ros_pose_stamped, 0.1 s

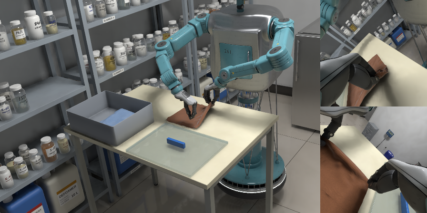R 531 -36 60, 0 0 -100, 1 100 0, 0, tips 14 44 123, 22 52 126, 4 52 125. L 347 -27 57, 1 -5 -100, 1 100 -5, 0, tips 15 -42 122, 16 -57 125, 4 -55 124. Base. Camera 1858 994 953, -66 -61 -44, -63 76 -12
right_pose: {position: {x: 0.5314, y: -0.0365, z: 0.0600}, orientation: {x: 0.004, y: 1.000, z: -0.001, w: 0.002}}
right_gripper: {position: 0.0000}
right_thumb: {thumb_x: 0.0140, thumb_y: 0.0441, thumb_z: 0.1233}
right_index: {index_x: 0.0219, index_y: 0.0525, index_z: 0.1263}
right_middle: {middle_x: 0.0038, middle_y: 0.0519, middle_z: 0.1254}
left_pose: {position: {x: 0.3466, y: -0.0273, z: 0.0566}, orientation: {x: 0.003, y: 1.000, z: -0.025, w: 0.003}}
left_gripper: {position: 0.0000}
left_thumb: {thumb_x: 0.0150, thumb_y: -0.0424, thumb_z: 0.1215}
left_index: {index_x: 0.0163, index_y: -0.0573, index_z: 0.1248}
left_middle: {middle_x: 0.0040, middle_y: -0.0550, middle_z: 0.1242}
base: {forward: 0.0000, left: 0.0000, turn_left: 0.000}

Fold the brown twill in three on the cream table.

right_pose: {position: {x: 0.5309, y: -0.0497, z: 0.0705}, orientation: {x: 0.004, y: 1.000, z: 0.015, w: 0.007}}
right_thumb: {thumb_x: 0.0155, thumb_y: 0.0498, thumb_z: 0.1217}
right_index: {index_x: 0.0201, index_y: 0.0445, index_z: 0.1226}
right_middle: {middle_x: 0.0044, middle_y: 0.0495, middle_z: 0.1236}
left_pose: {position: {x: 0.3462, y: -0.0418, z: 0.0673}, orientation: {x: 0.003, y: 1.000, z: -0.005, w: 0.007}}
left_thumb: {thumb_x: 0.0182, thumb_y: -0.0630, thumb_z: 0.1118}
left_index: {index_x: 0.0196, index_y: -0.0391, index_z: 0.1172}
left_middle: {middle_x: 0.0048, middle_y: -0.0476, middle_z: 0.1204}
base: {forward: 0.0000, left: 0.0002, turn_left: 0.000}
